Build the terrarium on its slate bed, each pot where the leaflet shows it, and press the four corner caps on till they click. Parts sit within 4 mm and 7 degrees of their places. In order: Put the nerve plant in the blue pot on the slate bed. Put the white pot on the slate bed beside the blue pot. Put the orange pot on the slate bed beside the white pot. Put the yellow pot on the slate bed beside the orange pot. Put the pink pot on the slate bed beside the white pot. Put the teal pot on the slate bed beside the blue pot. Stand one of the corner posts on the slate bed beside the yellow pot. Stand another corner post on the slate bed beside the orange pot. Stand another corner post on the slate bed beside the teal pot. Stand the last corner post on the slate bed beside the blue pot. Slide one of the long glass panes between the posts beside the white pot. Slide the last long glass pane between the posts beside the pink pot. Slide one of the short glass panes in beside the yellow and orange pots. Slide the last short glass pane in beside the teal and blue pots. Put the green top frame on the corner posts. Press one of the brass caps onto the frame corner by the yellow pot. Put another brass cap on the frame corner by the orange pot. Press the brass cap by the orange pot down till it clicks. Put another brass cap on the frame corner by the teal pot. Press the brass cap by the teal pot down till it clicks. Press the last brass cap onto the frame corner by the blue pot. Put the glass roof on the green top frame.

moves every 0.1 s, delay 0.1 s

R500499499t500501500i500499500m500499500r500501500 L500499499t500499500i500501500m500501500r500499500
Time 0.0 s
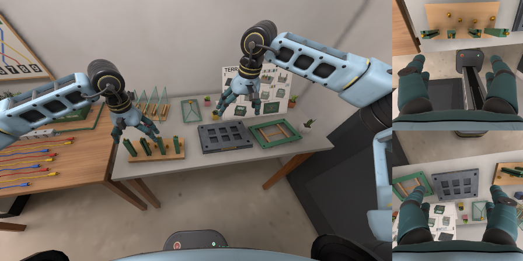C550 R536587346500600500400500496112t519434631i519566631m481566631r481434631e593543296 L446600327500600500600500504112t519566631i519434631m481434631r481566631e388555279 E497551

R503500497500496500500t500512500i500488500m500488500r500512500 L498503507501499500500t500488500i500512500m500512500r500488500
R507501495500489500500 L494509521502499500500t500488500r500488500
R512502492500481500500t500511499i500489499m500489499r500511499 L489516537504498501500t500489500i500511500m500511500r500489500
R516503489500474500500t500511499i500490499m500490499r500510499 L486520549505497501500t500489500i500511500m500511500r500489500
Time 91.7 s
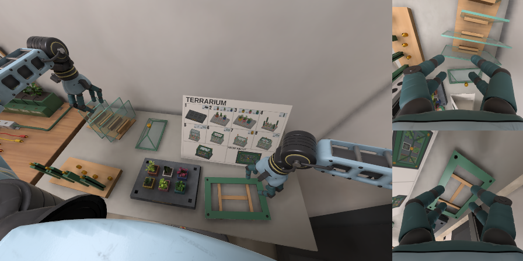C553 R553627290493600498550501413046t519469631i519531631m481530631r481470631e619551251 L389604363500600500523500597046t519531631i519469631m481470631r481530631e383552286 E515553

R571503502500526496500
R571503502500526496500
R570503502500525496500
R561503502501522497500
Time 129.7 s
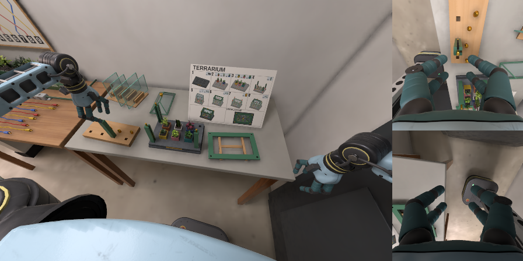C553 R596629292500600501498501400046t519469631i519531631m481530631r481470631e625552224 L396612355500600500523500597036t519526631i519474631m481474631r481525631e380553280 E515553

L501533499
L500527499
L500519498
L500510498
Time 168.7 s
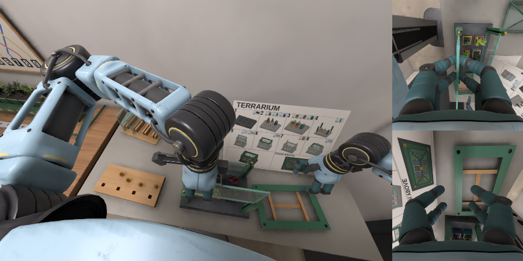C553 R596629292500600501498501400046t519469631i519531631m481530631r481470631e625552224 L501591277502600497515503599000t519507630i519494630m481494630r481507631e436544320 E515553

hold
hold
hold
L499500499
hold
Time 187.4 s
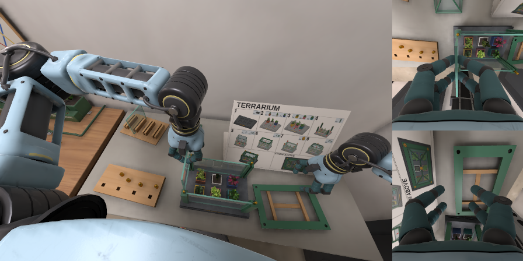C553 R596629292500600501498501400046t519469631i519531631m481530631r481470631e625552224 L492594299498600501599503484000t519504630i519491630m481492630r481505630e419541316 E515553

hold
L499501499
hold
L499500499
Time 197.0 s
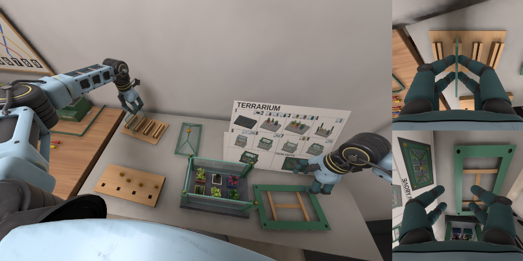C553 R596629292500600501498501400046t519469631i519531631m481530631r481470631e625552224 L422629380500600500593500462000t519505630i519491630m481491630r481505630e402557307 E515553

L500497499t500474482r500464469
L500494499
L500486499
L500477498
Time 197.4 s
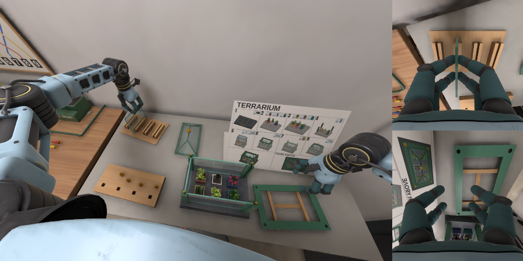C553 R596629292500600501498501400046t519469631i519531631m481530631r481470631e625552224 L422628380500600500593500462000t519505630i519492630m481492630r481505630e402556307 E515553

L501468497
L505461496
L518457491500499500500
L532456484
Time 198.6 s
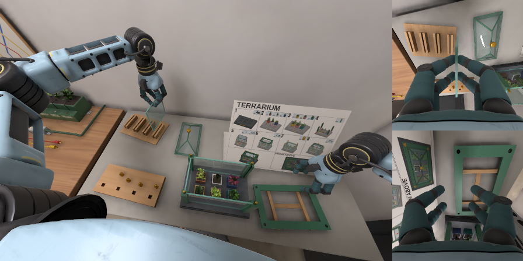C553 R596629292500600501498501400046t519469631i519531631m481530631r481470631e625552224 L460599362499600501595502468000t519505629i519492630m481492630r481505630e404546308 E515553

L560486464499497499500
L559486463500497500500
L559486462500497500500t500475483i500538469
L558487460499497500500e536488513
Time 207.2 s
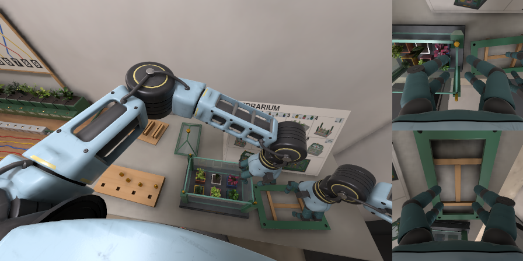C553 R588641276500600500498500400057t519463631i519537631m481537631r481463631e624555215 L546618291498600500599502486030t519523631i519477631m481476631r481522631e474548312 E515553

R498500499 L463460508500484500500
L448472512500477500500
L437486515500472500500
L432495516500470501500
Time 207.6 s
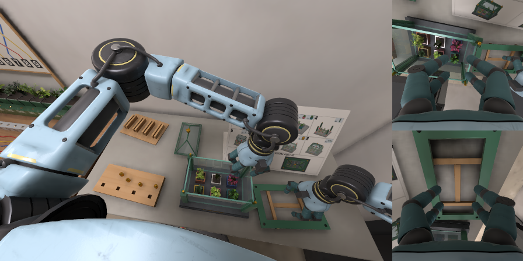C553 R587641276500600500498500400057t519463631i519537631m481537631r481463631e624555216 L533605295500600500600500506030t519523631i519477631m481476631r481523631e463539316 E515553

L430501515500469501500
L431503515500469501500
L431505515500469501500
L431505515499470501500
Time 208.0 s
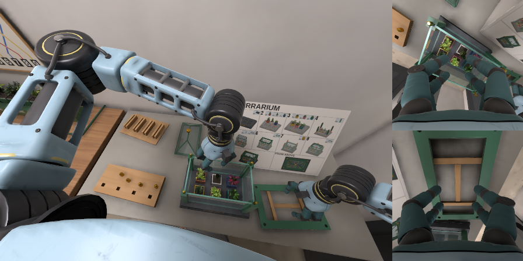C553 R588641276500600500498500400057t519463631i519537631m481537631r481463631e624555216 L510605300501600501591499541030t519523631i519477631m481476631r481523631e440537319 E515553

L430505515499470501500
L430504515500469501500e429504473
L431505515500469501500
L431506515500469501500
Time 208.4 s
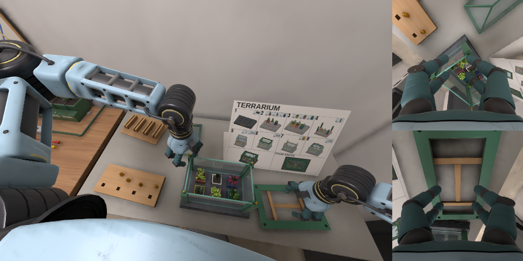C553 R588641275500600500498500400057t519463631i519537631m481537631r481463631e625555215 L486607306501600500570499571030t519523631i519477631m481476631r481523631e414539313 E515553

L433511515499470501500
R500500499 L435518514499471501500
L443531512499474502500
L453543509500479502500
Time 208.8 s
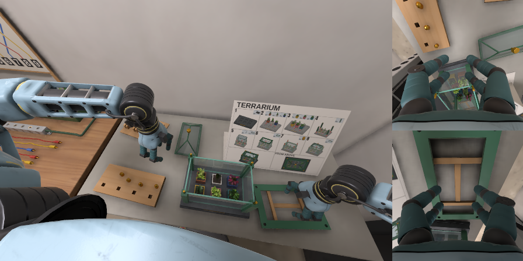C553 R588641276500600500498500400057t519463631i519537631m481537631r481463631e625555216 L467610311502600500545499589030t519523631i519477631m481476631r481523631e391545298 E515553

L468547506500486502500
L482543503501492501500
L492529501
L497515499
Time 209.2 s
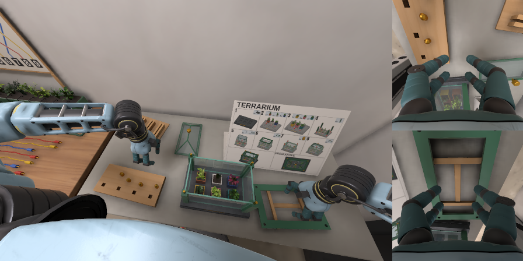C553 R588641276500600500498500400057t519463631i519537631m481537631r481463631e625555216 L454627314500600499525500597030t519523631i519477631m481476631r481523631e384551289 E515553

hold
L499502498
hold
hold
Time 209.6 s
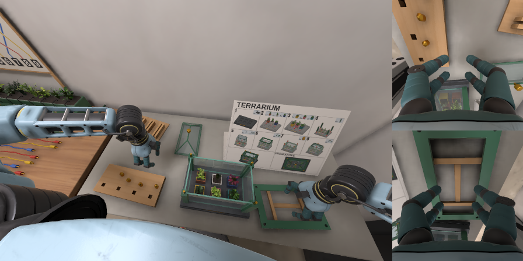C553 R588641276500600500498500400057t519463631i519537631m481537631r481463631e625555216 L453629314500600500525500597030t519523631i519477631m481476631r481523631e384552289 E515553

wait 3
L500500499
R499499500 L501500499
hold
hold
R499500499
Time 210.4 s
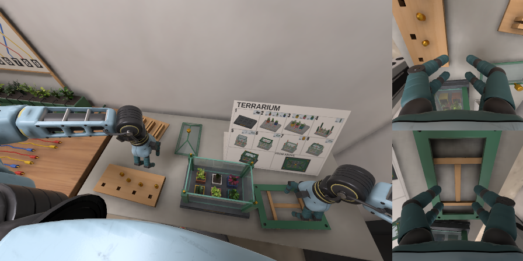C553 R588641276500600500498500400057t519463631i519537631m481537631r481463631e625555216 L453629314500600500525500597030t519523631i519477631m481476631r481523631e384552289 E515553

hold
hold
R500509498
R501520498
R501528498
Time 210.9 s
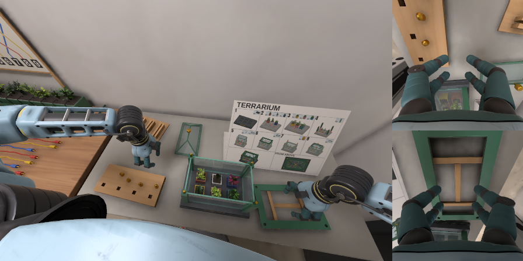C553 R588642276500600500498500400057t519463631i519537631m481537631r481463631e625555216 L453629314500600500525500597030t519523631i519477631m481476631r481523631e385552289 E515553

R501529498
R500523499
R500516499
R499509499
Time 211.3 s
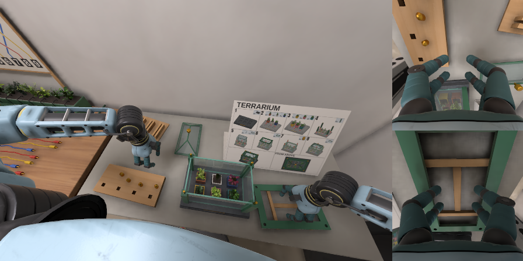C553 R588652275500600499498499400057t519463631i519537631m481537631r481463631e625557221 L453629314500600500525500597030t519523631i519477631m481476631r481523631e384552289 E515553

hold
hold
hold
Rt500494500i500506500m500506500r500494500
R500499499t500486500i500514500m500514500r500486500
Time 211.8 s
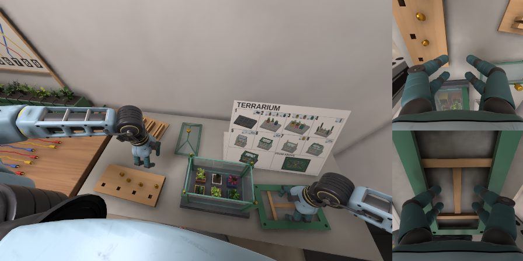C553 R588654275500600500498500400058t519463631i519537631m481537631r481463631e625558222 L453629314500600500525500597030t519523631i519477631m481476631r481523631e384552289 E515553

R500498499
hold
Rt500492499i500509499m500509499r500492499
Rt500491499i500511499m500511499r500491499
Rt500490499i500513499m500512499r500490499
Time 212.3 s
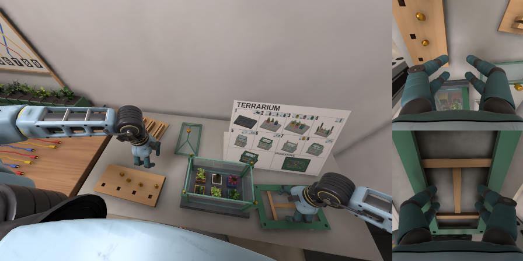C553 R588653275500600500498500400071t519455632i519543632m481543632r481456632e625558222 L453629314500600500525500597030t519523631i519477631m481476631r481523631e384552289 E515553

Rt500489498i500514498m500514498r500489498
Rt500488498i500516498m500515498r500488498
Rt500487498i500517497m500517497r500487498
Rt500486498i500519497m500518497r500485498
Rt500485497i500520496m500520496r500484497
Rt500484497i500522496m500521496r500483497
Rt500482496i500523495m500523495r500482496
Rt500481496i500525494m500524494r500481496
Rt500480496i500526494m500525494r500480496
Rt500479495i500528493m500527493r500478495
Rt500478495i500529493m500528493r500477495
Rt500477495i500531492m500530493r500476495
Rt500476494i500532491m500531492r500475494
Rt500475494i500534491m500533491r500474494
Rt500474493i500535490m500534490r500473493
Rt500473493i500537489m500536490r500472493
Rt500472492i500538488m500537489r500471492
Rt500471492i500539487m500538488r500470492
Rt500470491i500541486m500540487r500469491
Rt500469491i500542486m500541487r500468491
Rt500468490i500543485m500542486r500466490
Rt500467490i500545484m500544485r500465490
Rt500466489i500546483m500545484r500464489
Rt500465489i500547482m500546483r500463488
Ri500548481m500546482r500462487
Rt500464489m500547482r500461487
Rt500463488i500549480m500548481r500460486
Rm500549480r500459485
Rr500458485
Rr500457484
hold
Rr500456483
Rr500455482
hold
Rr500454481
hold
Rr500453480
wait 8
R499500499
R499501499
hold
R500502500
hold
R500500499
R500496499
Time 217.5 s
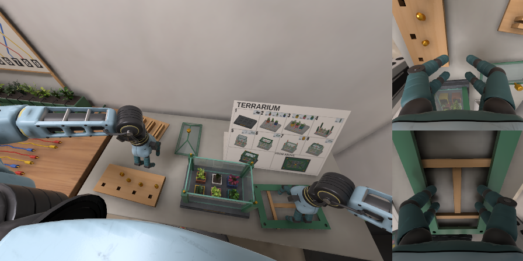C553 R588653276500600500498500400072t519455632i519543632m481543632r481455632e625558222 L454629314500600500525500597030t519523631i519477631m481476631r481523631e385552289 E515553

R500484499
R499470500
R499454499
R499444499
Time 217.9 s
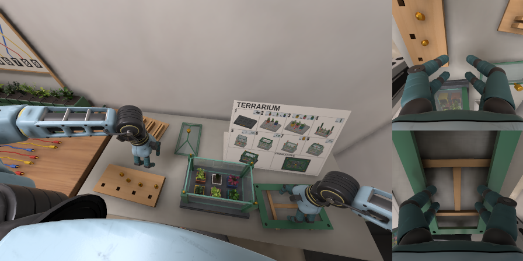C553 R588651275500600500498500400072t519455632i519543632m481543632r481455632e625557219 L453629314500600500525500597030t519523631i519477631m481476631r481523631e384552289 E515553

R499437499
R499436500
R497436501
R494437504
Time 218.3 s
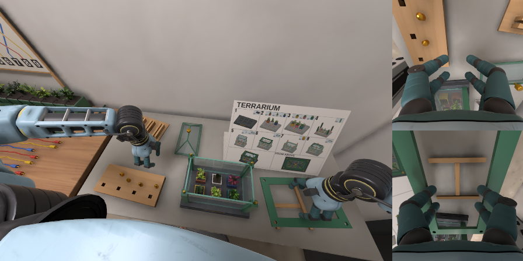C553 R588629275500600500497500400072t519455632i519543632m481543632r481455632e624554211 L453629314500600500525500597030t519523631i519477631m481476631r481523631e384552289 E515553

R485440510
R475447517500501500500
R463461525500502500500
R454475531e498477566 L499500500
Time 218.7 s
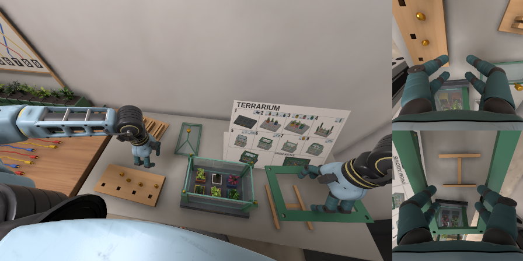C553 R584608279500600500497500400072t519455632i519543632m481543632r481455632e624551214 L453629314500600500525500597030t519523631i519477631m481476631r481523631e384552289 E515553

R448487533500502500500e492474572
R444494531500503500500e484475573
R441499525500503500500e478482570
R438500519500503500500e473486566
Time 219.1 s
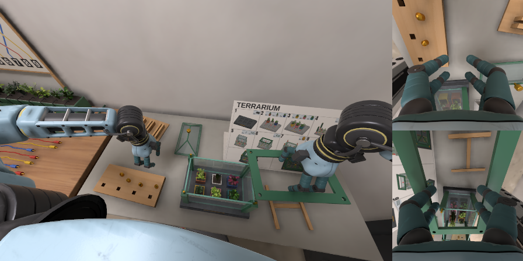C553 R567602289500600500494500400072t519454632i519543632m481543632r481455632e623544237 L453630314500600500525500597030t519523631i519477631m481476631r481523631e384552289 E515553

R436501511501503501500e467489561
R435501504501503501500
R435501496501503501500
R436503491
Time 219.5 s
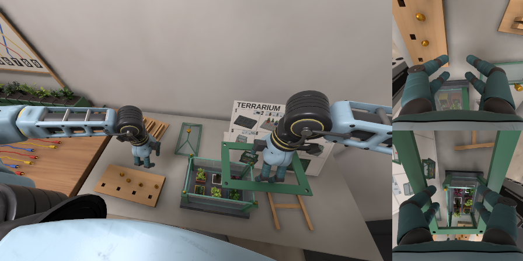C553 R549603295501600499490499400072t519454632i519543632m481543632r481455632e612539259 L453629314500600500525500597030t519523631i519477631m481476631r481523631e384552289 E515553

R438508489501502501500
R443514489501502501500
R459519491
R477521494
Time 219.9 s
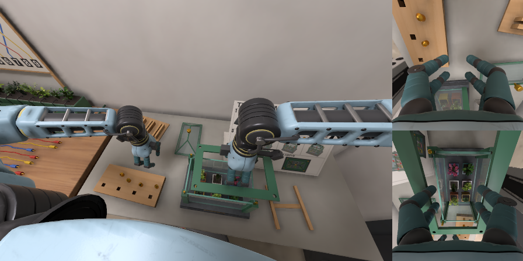C553 R525606292502600500486500401072t519454632i519543632m481543632r481454632e597538275 L453629314500600500525500597030t519523631i519477631m481476631r481523631e385552289 E515553

R492515497500500502500
R498508498
R500502498
R500501499
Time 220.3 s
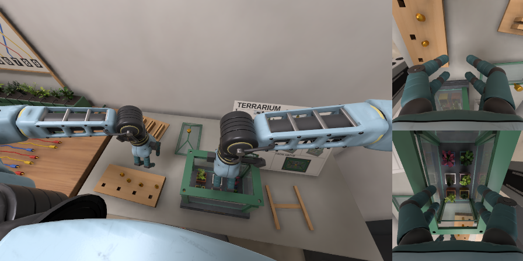C553 R519612291500600500486500401072t519454632i519543632m481543632r481454632e593541279 L454629314500600500525500597030t519523631i519477631m481476631r481523631e385552289 E515553

hold
R500500499
hold
hold
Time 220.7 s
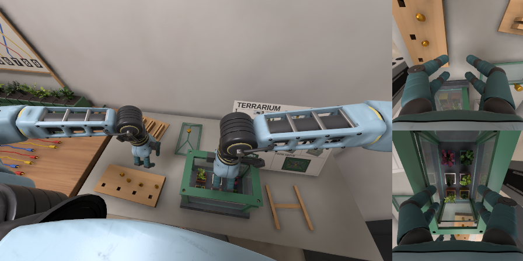C553 R518612291500600500486500401072t519454632i519543632m481543632r481454632e592542279 L454630314500600500525500597030t519523631i519477631m481476631r481523631e385552289 E515553

R501503498500501500500
R501506498
R501510498
R501511498
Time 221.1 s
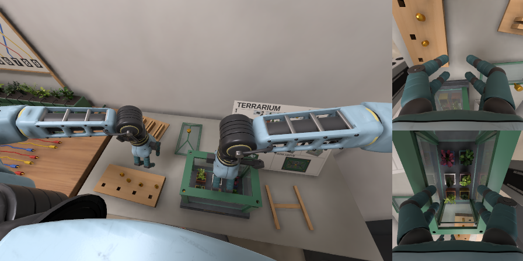C553 R518614291500600500485500401072t519454632i519543632m481543632r481454632e592542279 L453630314500600500525500597030t519523631i519477631m481476631r481523631e385552289 E515553

R501511498
R500509498500500500500t501464488e497502502
R500505499e499501501
R500502499e498499501
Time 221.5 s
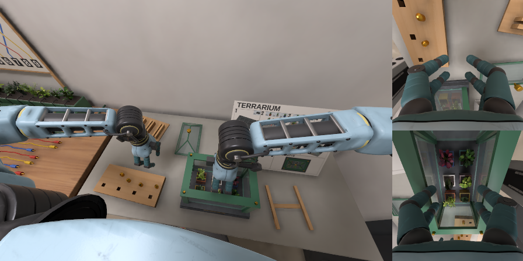C553 R518618291500600500485500401072t519454632i519543632m481543632r481454632e592544280 L453630314500600500525500597030t519523631i519477631m481476631r481523631e385552289 E515553

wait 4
Rt500491498i500513498m500512498r500488497
Rt500500499i500501499m500501499r500499499
Rt500502499i500498499m500498499r500503499
Rt500504500i500496500m500496500r500505500
